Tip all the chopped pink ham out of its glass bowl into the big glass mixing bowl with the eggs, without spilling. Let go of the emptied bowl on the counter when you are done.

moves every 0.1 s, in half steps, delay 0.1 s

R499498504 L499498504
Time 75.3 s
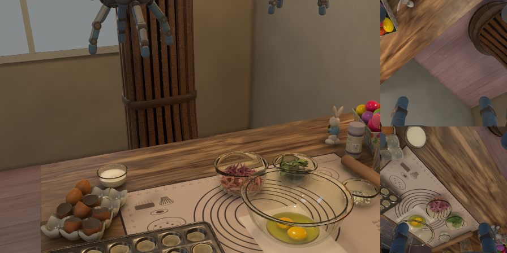C523 R456554535500600500591500542195t500390679i609500679m500609679r391500679e366498585 L587540603500600500409500459195t500610679i610500679m500390679r390500679e631495695

R499502502 L499504504
R499514502e508518494 L499514502e498518493
R499528502e508534496 L501528503e498534493
R501540503e508544496 L501540503e498546493
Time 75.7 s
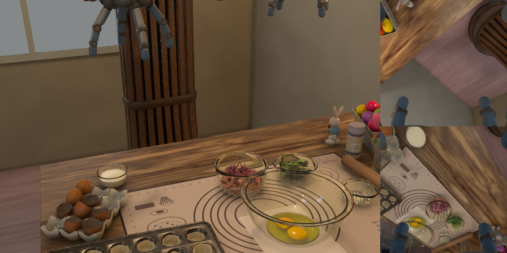C523 R456557535500600500591500542195t500390679i609500679m500609679r391500679e365499585 L587543603500600500409500459195t500610679i610500679m500390679r390500679e631496695

R501548503e506550496 L499548502e500550494
R499552504e504552495 L499554504e502552494
R499544504e504548495 L499546504e500548494
R499538504e506544496 L499538504e498542493
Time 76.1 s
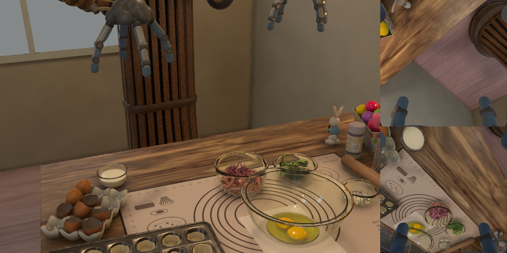C523 R456568535500600500591500541195t500390679i609500679m500609679r391500679e365510585 L587555603500600500409500459195t500610679i610500679m500390679r390500679e631507695

R501538504e508542496 L499538504e498542493
R501538503e508544496 L499538502e498544493
R499540502e508546494 L499540502e498546493
R499540502e506546496 L499540502e500546494
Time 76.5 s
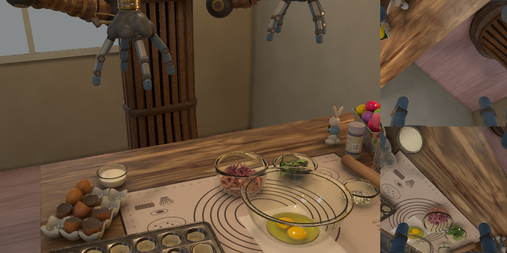C523 R456577535500600500591500542195t500390679i609500679m500609679r391500679e365519585 L587563603500600500409500459195t500610679i610500679m500390679r390500679e631516695

R499536502e506542496 L499536502e500542494
R499524504e508534496 L499524504e498534493
Re508520496 L501510504e496520494
hold
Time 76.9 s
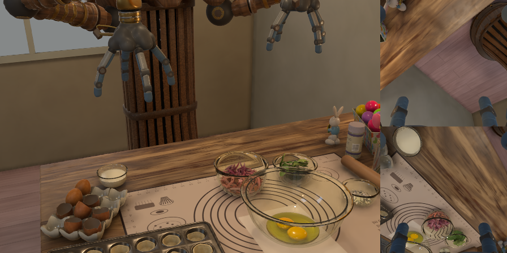C523 R456584535500600500591500542195t500390679i609500679m500609679r391500679e365527585 L587571603500600500409500459195t500610679i610500679m500390679r390500679e631525694

R499498502
hold
hold
R520504492501496498500t500502500i498500500m500498500r502500500 L499500502
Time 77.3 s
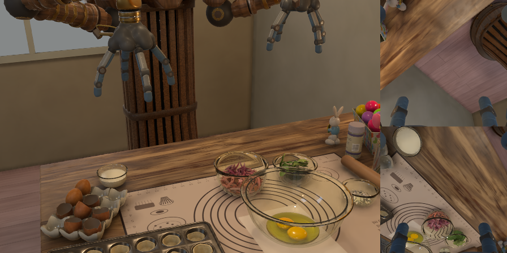C523 R456584535500600500591500541195t500390679i609500679m500609679r391500679e366528585 L587570603500600500409500459195t500610679i610500679m500390679r390500679e631525695

R542508482501492498500t500505500i495500500m500495500r505500500
R559512475501488496500
R569512468501486496500t500504500i496500500m500496500r504500500
R577516464500484494500t500503500i497500500m500497500r503500500
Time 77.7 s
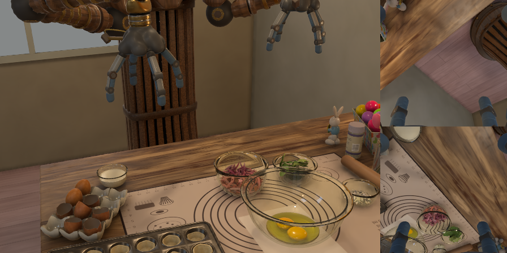C523 R466586529502600502588497548190t500395679i604500679m500604679r396500679e373530581 L587570603500600500409500459195t500610679i610500679m500390679r390500679e631525695

R584518462500482494500t500499500i499500500m500499500r501500500
R585520458500482494500t500505501i490500502m500490502r510500502
R587520458499482491500t500501500i499500500m500499500r501500500
R584522460499480491500t500504501i494500501m500494501r506500501
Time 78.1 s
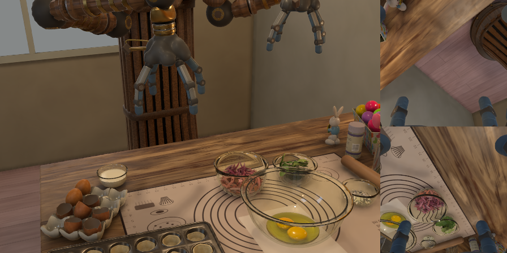C523 R485590520506600504580493559181t500398680i599500680m500599680r401500680e390534573 L587570603500600500409500459195t500610679i610500679m500390679r390500679e631525695

R582524459499478491500t500509502i487500502m500487502r513500502
R584526460499478491500t500499499i503500499m500503499r497500499
R584530460497478491500
R582532461497476489500
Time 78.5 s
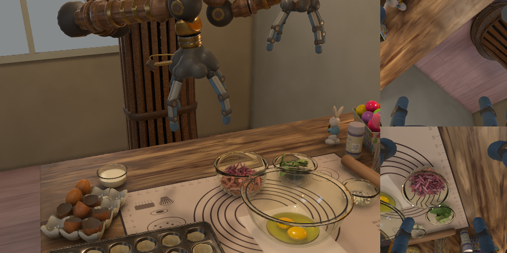C523 R504596510511599507568487572172t500402680i594500681m500594681r406500681e410540568 L587570603500600500409500459195t500610679i610500679m500390679r390500679e631525695

R579536462497474489500
R574540465496474486500
R569546469496472486500
R552544477495474488500
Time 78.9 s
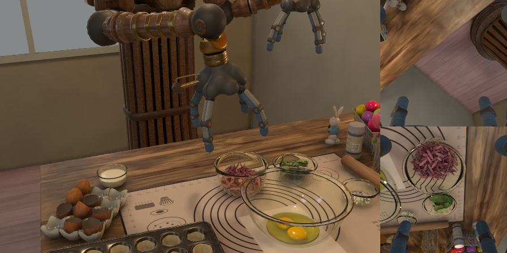C523 R522605502519598510551482584183t500398679i601500679m500601679r399500679e431547567 L588571603500600500409500459195t500610679i610500679m500390679r390500679e631525695

R536542486495478490500
R517532493495482490500
R506524500496488492500
R499512502497494495500
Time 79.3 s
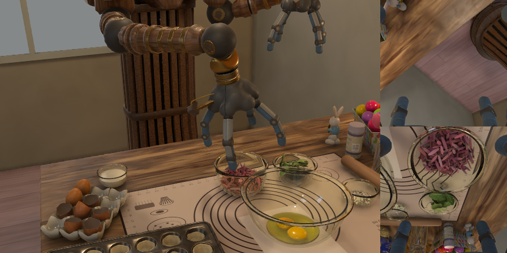C523 R530614499524596512535480592183t500398679i601500679m500601679r399500679e443553569 L588571603500600500409500459195t500610679i610500679m500390679r390500679e631525695

hold
hold
hold
hold
hold
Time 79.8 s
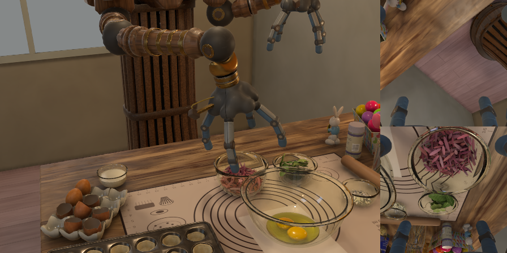C523 R530615499525596511533481593183t500398679i601500679m500601679r399500679e442554568 L588571603500600500409500459195t500610679i610500679m500390679r390500679e631525695

R494498504
hold
R494498504
hold
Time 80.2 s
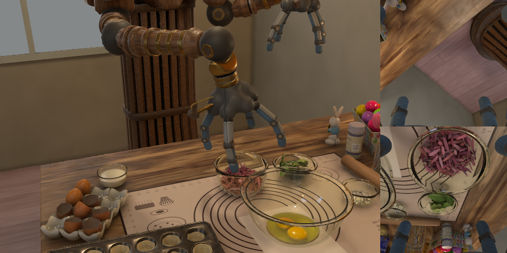C523 R530615499525596511533481592183t500398679i601500679m500601679r399500679e441554568 L588571603500600500409500459195t500610679i610500679m500390679r390500679e631525695

R497498503
R497498503t500502501i499500500m500499500r501500500
R490502505t500505501i496500501m500496501r504500501
R480510508t500502500i499500500m500499500r501500500
R484530510t500503500i497500501m500497501r503500501
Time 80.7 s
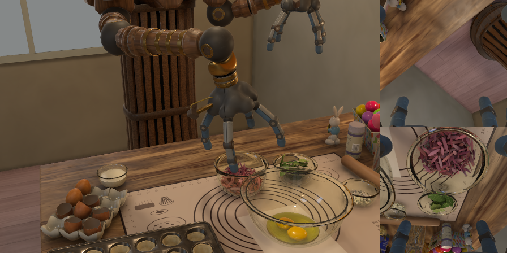C523 R529615499525596511533481592180t500400679i600500679m500600679r400500679e440555568 L588571603500600500409500459195t500610679i610500679m500390679r390500679e631525695

R498550508t500499499i500500499m500500499r500500499
R504560506t500503499i497500499m500497499r503500499
R506560506t500503500
R506554508t500504500i496500500m500496500r504500500
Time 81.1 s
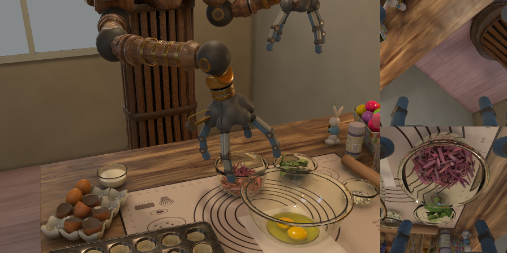C523 R528623500525596511533481592177t500402679i598500679m500598679r402500679e437560567 L587570603500600500409500459195t500610679i610500679m500390679r390500679e631525695

R504542508t500503500i495500500m500495500r505500500
R501532504t500503500i495500500m500495500r505500500
R499522502t500502500
R499512504i499500500m500499500r501500500
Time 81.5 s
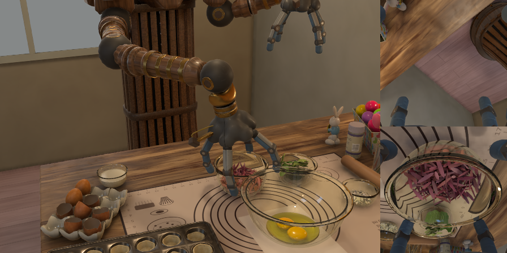C523 R530635501525596511533481592166t500407679i592500679m500592679r408500679e438565568 L588571603500600500409500459195t500610679i610500679m500390679r390500679e631525695

Rt500504501i492500501m500492501r508500501
Rt500500501i499500500m500499500r501500500
Rt500502501i495500501m500495501r505500501
Rt500510501i485500501m500485501r515500501
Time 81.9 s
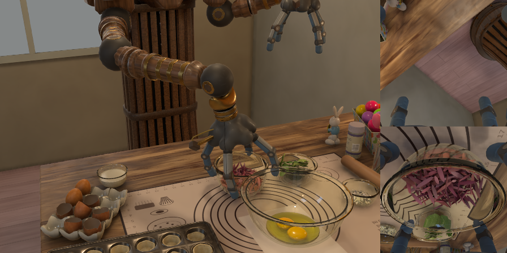C523 R530637501525596511533481592158t500410679i587500679m500587679r413500679e438566568 L588571603500600500409500459195t500610679i610500679m500390679r390500679e631525695

Rt500503500i496500500m500496500r504500500
Rt500503499i497500499m500497499r503500499
Rt500500499i498500499m500498499r502500499
Rt500503499i497500499m500497499r503500499
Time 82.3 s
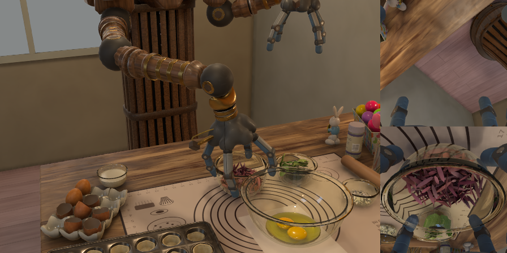C523 R530637501525596511533481592147t500414680i581500680m500581680r419500680e438566568 L588571603500600500409500459195t500610679i610500679m500390679r390500679e631525695

Rt500505500i495500500m500495500r505500500
Rt500507500i495500500m500495500r505500500
Ri499500500m500495500r505500500
Rt500504500m500495500r505500500
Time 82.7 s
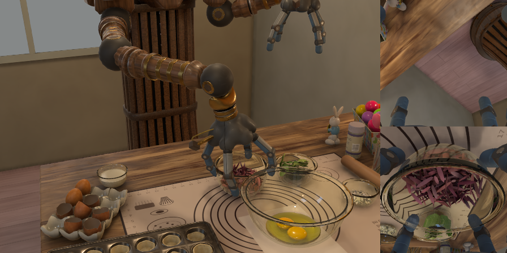C523 R530637501525596511533481592140t500418679i578500679m500577679r423500679e438566568 L588571603500600500409500459195t500610679i610500679m500390679r390500679e631525695

Rt500503500i493500500m500493500r507500500
Rt500513499i477500498m500479498r521500498
Rt500523497i464500494m500466494r534500494
Rt500526497i461500493m500463493r537500493
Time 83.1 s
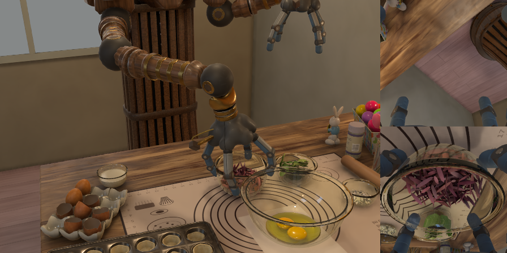C523 R530637501525596511533481592134t500421679i577500679m500575679r426500679e438566568 L588571603500600500409500459195t500610679i610500679m500390679r390500679e631525695

hold
hold
hold
hold
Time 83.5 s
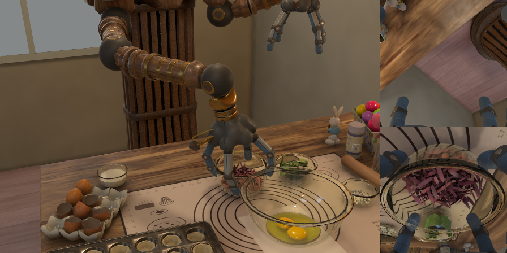C523 R530637501525596511533481592131t500423679i576500679m500573679r427500679e438566568 L588571603500600500409500459195t500610679i610500679m500390679r390500679e631525695

R497494503
hold
hold
hold
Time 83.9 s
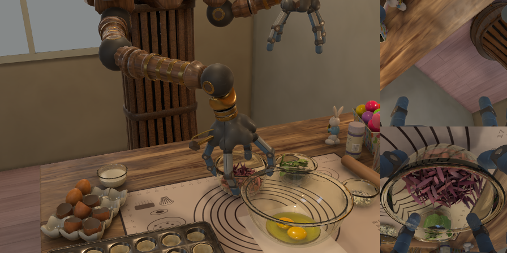C523 R530637501525596511533481592131t500423679i576500679m500573679r427500679e438566568 L588571603500600500409500459195t500610679i610500679m500390679r390500679e631525695

R497478503
R497458503500498500500
R493436502499496502500
R489420503499494504500
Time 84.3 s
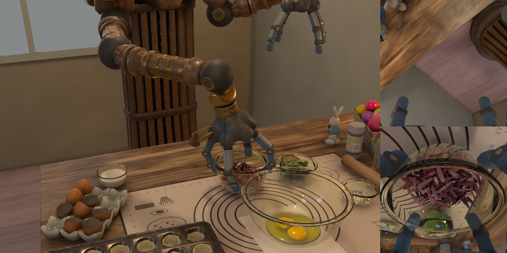C523 R530633501525596511532481593131t500423679i576500679m500573679r427500679e437564568 L588571603500600500409500459195t500610679i610500679m500390679r390500679e631525695

R482408503496484507500
R476406503493476508500
R471420499493472510500
R468438494491468514500
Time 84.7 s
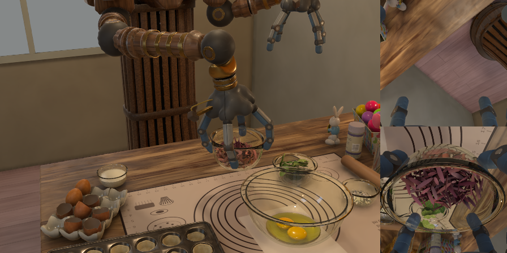C523 R526615501519598511522485596131t500423679i576500679m500573679r427500679e438553568 L588571603500600500409500459195t500610679i610500679m500390679r390500679e631525695

R470456490491468514500m502464493
R471464485489468513500
R474472481488468511500
R479476481488468511500
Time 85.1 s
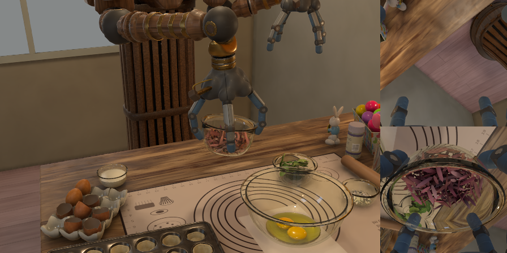C523 R520605498507599507499493600131t500423679i576500679m500573679r427500679e443546569 L588571603500600500409500459195t500610679i610500679m500390679r390500679e631525695

R478482476486468510500
R483482474485466508500
R488486471485468508500
R495490471485468508500
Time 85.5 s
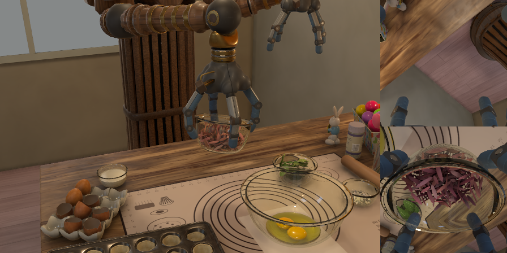C523 R516601492499600498473501596131t500423679i576500679m500573679r427500679e445542570 L588571603500600500409500459195t500610679i610500679m500390679r390500679e631525695

R500490468484468505500
R500490466484468505500
R504492468484468505500
R510492468482468503500
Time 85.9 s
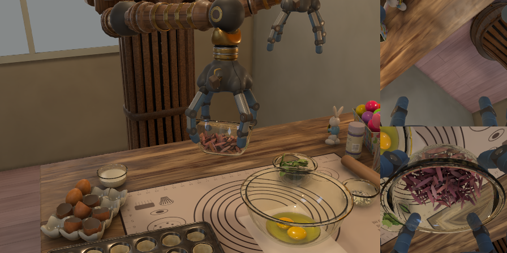C523 R516600483496599487450510586131t500423679i576500679m500573679r427500679e449541571 L588571603500600500409500459195t500610679i610500679m500390679r390500679e631525695

R517494468483468501500
R519494468484468499500
R524496470482468498500
R528496471482468498500
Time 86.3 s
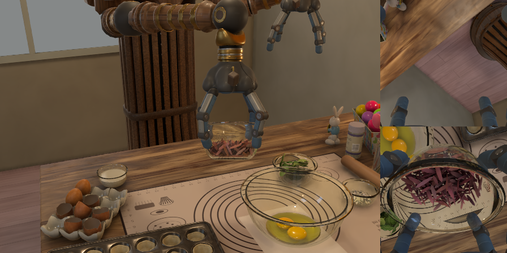C523 R520600475500597475429518569131t500423679i576500679m500573679r427500679e451541572 L588571603500600500409500459195t500610679i610500679m500390679r390500679e631525695

R533496475482468496500
R537498476483468495500
R540498479483468495500
R545498483483468495500
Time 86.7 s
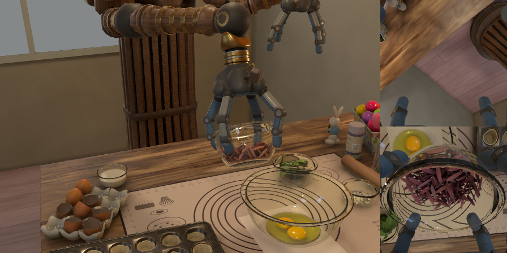C523 R528600467509593464415526546131t500423679i576500679m500573679r427500679e452543572 L588571603500600500409500459195t500610679i610500679m500390679r390500679e631525695

R548498488483468493500
R547498492486470491500
R541498496488474492500
R535498501490476493500
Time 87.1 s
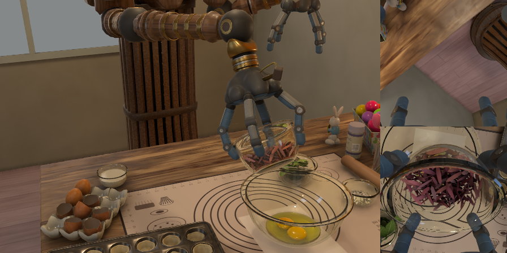C523 R540600463523588457408534521131t500423679i576500679m500573679r427500679e454546572 L588571603500600500409500459195t500610679i610500679m500390679r390500679e631525695

R530496503490480493500
R526496504492484493500
R513496506496490494500
hold
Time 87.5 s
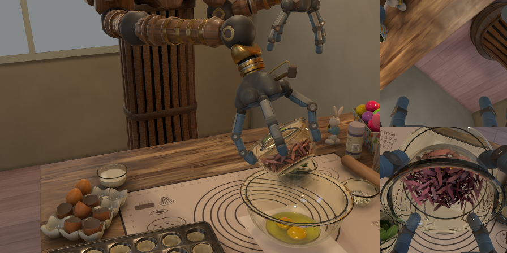C523 R548600462533584456408538503131t500423679i576500679m500573679r427500679e455549572 L588571603500600500409500459195t500610679i610500679m500390679r390500679e631525695

hold
hold
Rr535498493
hold
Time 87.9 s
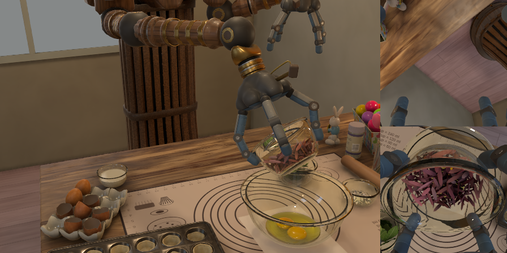C523 R549601462535583456408539502131t500423679i576500679m500573679r427500679e454549572 L588571603500600500409500459195t500610679i610500679m500390679r390500679e631525695

R494496506
hold
hold
hold
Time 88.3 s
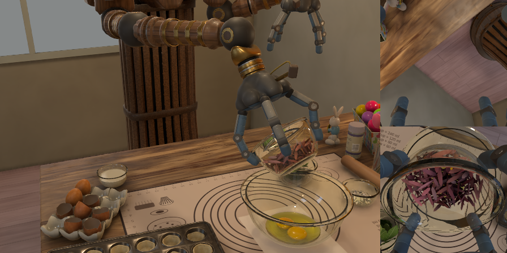C523 R549601463535583456408539502131t500423679i576500679m500573679r427500679e453549572 L588571603500600500409500459195t500610679i610500679m500390679r390500679e631525695

hold
hold
hold
hold
